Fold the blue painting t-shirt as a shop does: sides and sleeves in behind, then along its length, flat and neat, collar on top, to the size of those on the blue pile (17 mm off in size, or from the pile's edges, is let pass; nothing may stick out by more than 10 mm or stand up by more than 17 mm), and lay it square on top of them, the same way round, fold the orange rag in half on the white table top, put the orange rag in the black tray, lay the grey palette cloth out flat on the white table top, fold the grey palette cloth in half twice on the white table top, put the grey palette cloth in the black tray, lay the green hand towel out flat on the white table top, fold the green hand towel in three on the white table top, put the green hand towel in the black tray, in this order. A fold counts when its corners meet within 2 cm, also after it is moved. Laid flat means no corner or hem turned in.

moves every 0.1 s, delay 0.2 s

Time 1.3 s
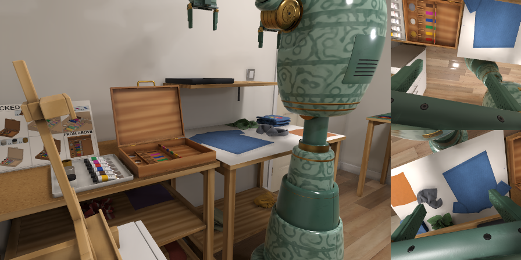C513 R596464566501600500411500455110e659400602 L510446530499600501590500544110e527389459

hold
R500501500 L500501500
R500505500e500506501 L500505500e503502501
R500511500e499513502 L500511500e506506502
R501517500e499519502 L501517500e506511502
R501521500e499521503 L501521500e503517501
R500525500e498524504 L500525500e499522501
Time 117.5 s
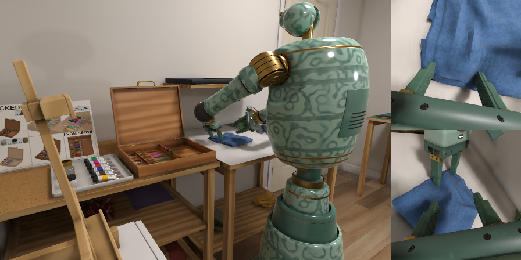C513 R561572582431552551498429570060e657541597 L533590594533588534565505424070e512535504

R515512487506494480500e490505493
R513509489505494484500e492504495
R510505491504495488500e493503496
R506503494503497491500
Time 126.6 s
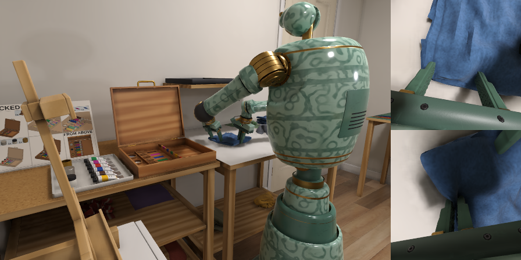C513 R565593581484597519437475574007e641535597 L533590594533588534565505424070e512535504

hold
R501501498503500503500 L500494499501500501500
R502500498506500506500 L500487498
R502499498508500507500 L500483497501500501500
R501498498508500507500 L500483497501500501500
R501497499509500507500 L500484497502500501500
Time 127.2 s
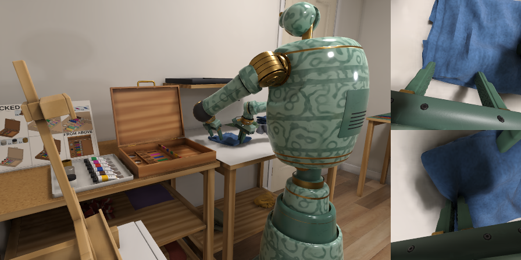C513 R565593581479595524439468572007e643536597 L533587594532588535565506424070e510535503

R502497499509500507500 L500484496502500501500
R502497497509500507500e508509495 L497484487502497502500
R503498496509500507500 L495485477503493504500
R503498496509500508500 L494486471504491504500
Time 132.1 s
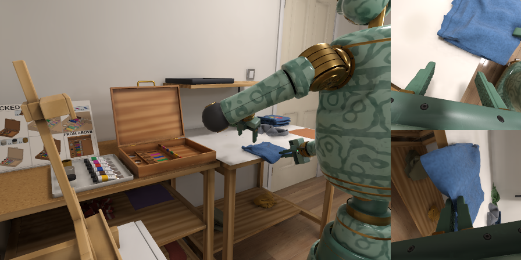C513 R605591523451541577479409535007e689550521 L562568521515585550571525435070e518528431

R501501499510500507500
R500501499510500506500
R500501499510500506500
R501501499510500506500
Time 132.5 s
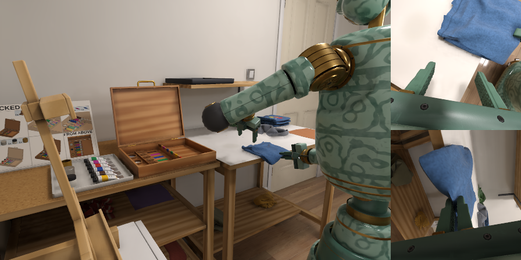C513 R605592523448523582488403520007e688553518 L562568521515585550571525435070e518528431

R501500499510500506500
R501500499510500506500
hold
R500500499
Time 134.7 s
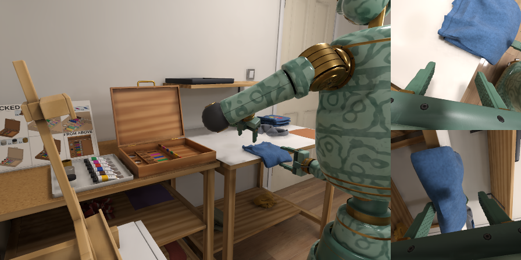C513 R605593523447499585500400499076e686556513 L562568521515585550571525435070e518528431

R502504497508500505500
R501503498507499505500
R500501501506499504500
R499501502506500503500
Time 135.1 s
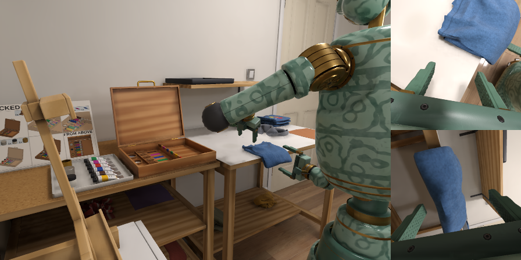C513 R606594522447486584508401488110e684559508 L562568521515585550571525435070e518528431

R498501502506500503500
hold
hold
hold
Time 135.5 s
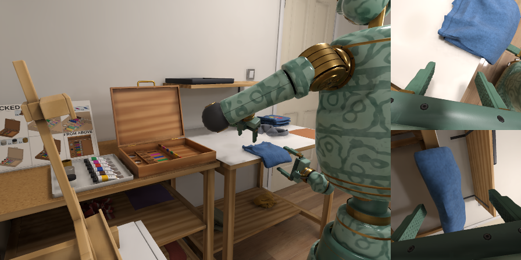C513 R605595522448476582513403480110e682561504 L562568521515585550571525435070e518528431

hold
hold
R498498505
R495497509
R494497510
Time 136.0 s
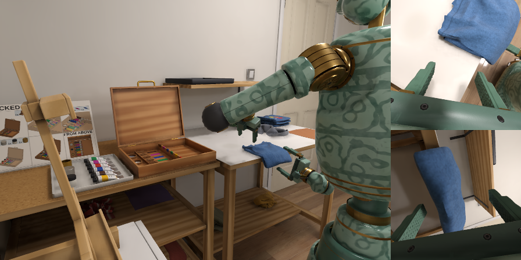C513 R605595523448476582513403480110e682561504 L562568521515585550571525435070e518528431

R494497509
R494497510
R494496510
R496495506
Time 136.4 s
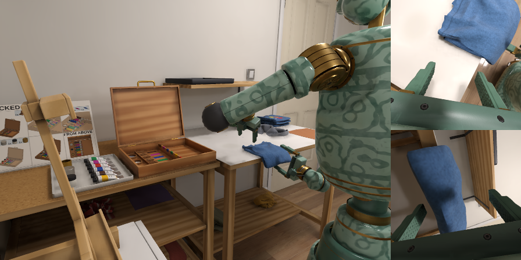C513 R603594527448476582513403480110e680559506 L562568521515585550571525435070e518528431

R499494502499500499500
R500493501498500499500
R500492500498500499500
R500495500
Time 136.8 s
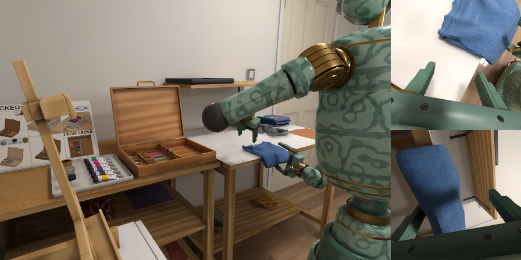C513 R601592529448477582512403481110e680558509 L562568521515585550571525435070e518528431

hold
hold
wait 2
R500501500499500499497
R499502501497500499500
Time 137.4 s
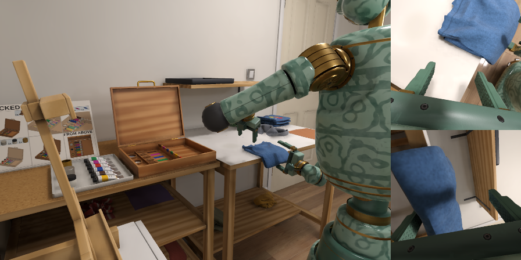C513 R601590529448479582511402482110e681557510 L562568521515585550571525435070e518528431

R499502502497500499500e497497504
R499501502497500499500
R499501502497500498500
R499502501497500498497
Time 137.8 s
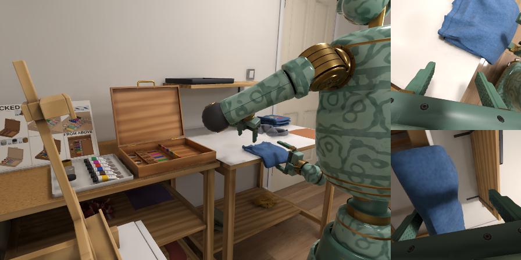C513 R601591530447482583510402485106e680556511 L562568521515585550571525435070e518528431

R499502501498500498500
R499502501498500498497
R499502502497500498500
R499502502497500499497
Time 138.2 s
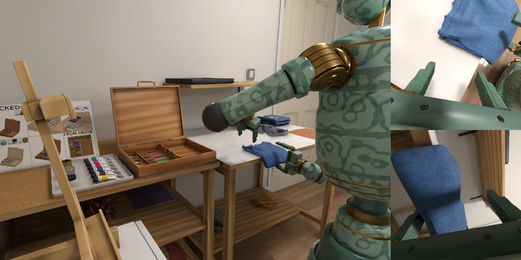C513 R600592531447487584507401489100e680555513 L562568521515585550571525435070e518528431

R499502501498500499500
R500502501498500499497
R500501501498500499500
R500500500499500499497
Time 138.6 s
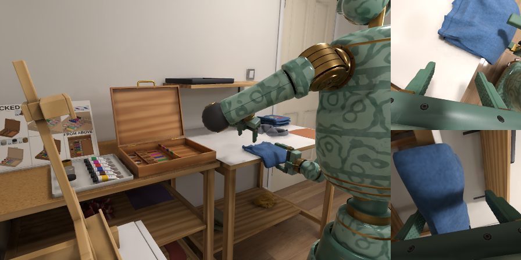C513 R600593531447492584505400493094e680555514 L562568521515585550571525435070e518528431

hold
R500499499500500500497
hold
R501500500500500500497
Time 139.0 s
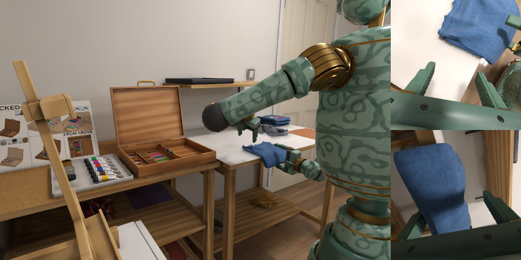C513 R600593532446493584503400494088e680554514 L562568521515585550571525435070e518528431

hold
R500500500500500500497
R500500500500500500460
R500499500500500500460
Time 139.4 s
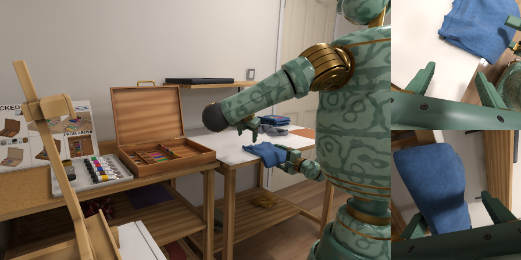C513 R600593532446493584503400494082e681554514 L562568521515585550571525435070e518528431

R500499500500500500460
R500499500500500500460
R500500499500500500493
R500500499500500500495
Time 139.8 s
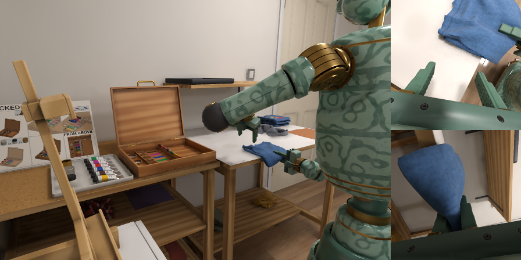C513 R600593532446493584503400494009e681554514 L562568521515585550571525435070e518528431

R500500499500500500495
R501499500500500500495
R501499500500500501495
R500500500500500501495
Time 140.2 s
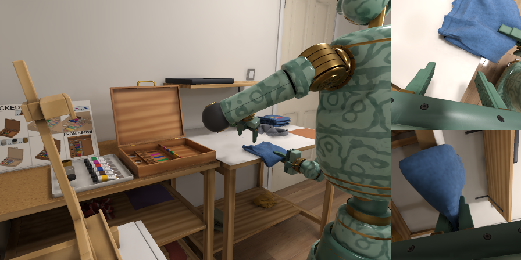C513 R599593532446493584503400494009e680554514 L562568521515585550571525435070e518528431

R500500499
hold
hold
hold
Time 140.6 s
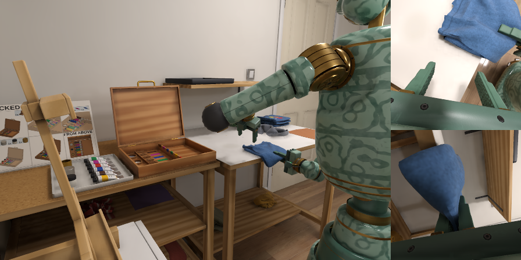C513 R600593532447493584504400494009e680554514 L562568521515585550571525435070e518528431

hold
R500499500500500499500 L500499499
R500494501496500497500 L498497496500497499500
R499489502492501495500 L495496492499494498500
R499486503490501494500 L493495491498493497500
R499486502489500494500 L494495491498494497500
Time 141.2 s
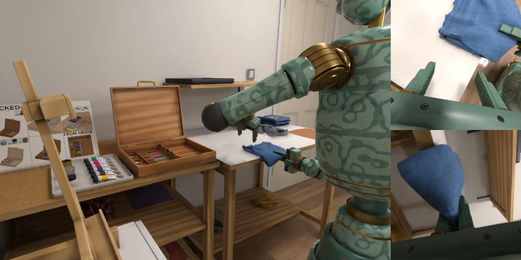C513 R600592532447498584501400499009e681554515 L562568520515585550573525437070e518528430

R499486502489500494500 L494495491499494498500
R499486502490500493500 L494495490499494498500
R498486503489500493500 L495495491499494498500
R498486505487500493500 L495496493499494498500
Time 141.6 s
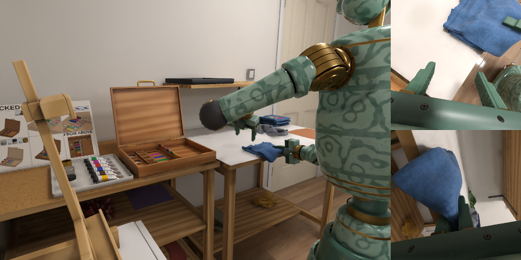C513 R599586533448517583491401514009e684549522 L559566516513586550580520443070e516526426

R498485506487500492500 L495496494499495498500
R498485506487500492500 L495496493499495498500
R497485505487501492500e498486512 L495496493499495498500
R497485505487501492500 L495496493499495498500
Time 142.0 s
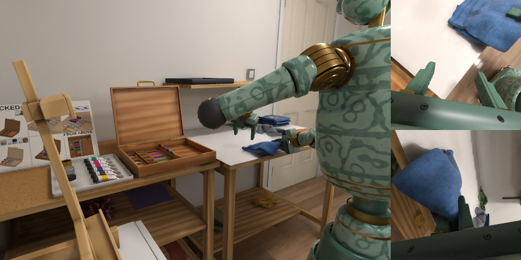C513 R598580535450537578480407532009e686543527 L557564513512586549585517450070e515524423

R497485505487500492500 L495496493499495498500
R498485505487500492500 L496496492499495498500
R500483505487500492500 L495495492499495498500
R500481506486500492500 L494495491499494498500
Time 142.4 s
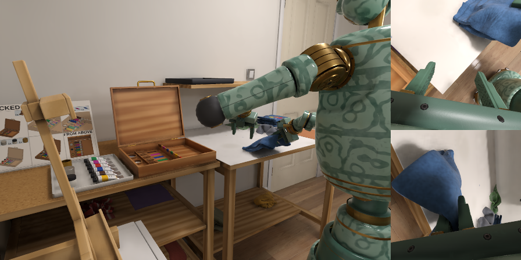C513 R597574537456557569470418548009e685538532 L554563510511586549589513456070e514522420

R500481506486500492500 L494495491498494498500
R500480506486500491500 L494495490498493497500
R500480506486500491500 L494495491499493497500
R501480505487501492500 L494495491499493497500
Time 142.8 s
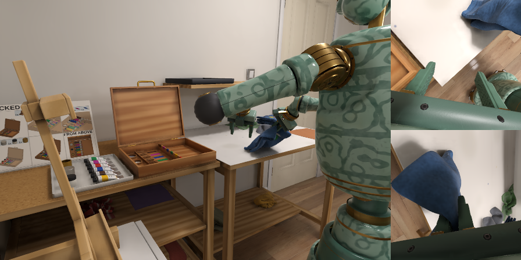C513 R597566540464574556460433563009e684531536 L552561506510587548593510464070e513519416

R504479503488500493500 L494495490499494497500
R508480501489500493500 L494495490498494498500
R509481499490500494500 L494495491498493498500
R509481499490500494500 L493494491499493498500
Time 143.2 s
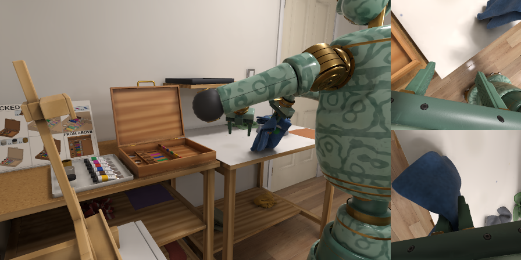C513 R598557542473587542454451573009e681523540 L549559502509587548596505473070e512516412

R509480499490500494500 L494494490499494497500
R509481499491501494500 L495495491499494497500
R506488500 L496497494
R502496500498500499500 L499499498
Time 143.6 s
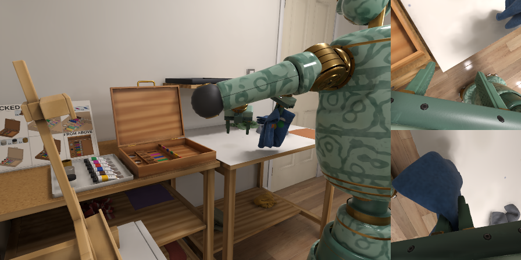C513 R601549542481594529450465579009e680514543 L547556498507588547599501483070e511513408

hold
hold
hold
hold
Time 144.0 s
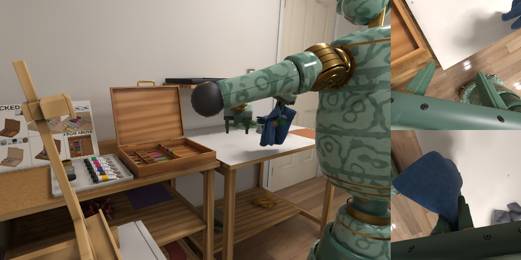C513 R602547542483595526450469580009e680511544 L546556497507588547599500485070e511512406

hold
hold
hold
hold
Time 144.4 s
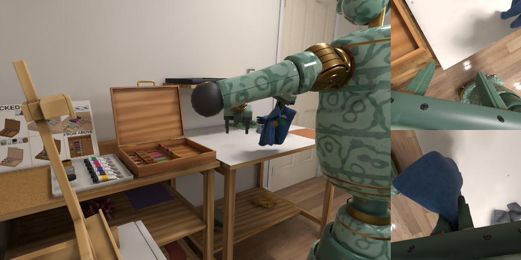C513 R602547542483595526450469580009e680511544 L546556497507588547599500485070e511512406

hold
hold
hold
hold
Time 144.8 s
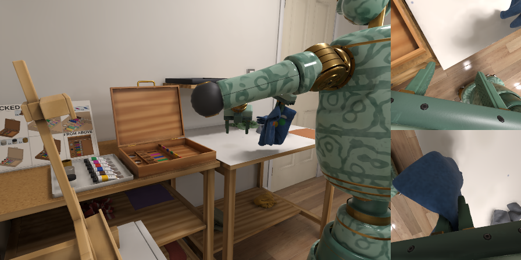C513 R602547542483595526450469580009e680511544 L546556497507588547599500485070e511512406

hold
hold
hold
hold
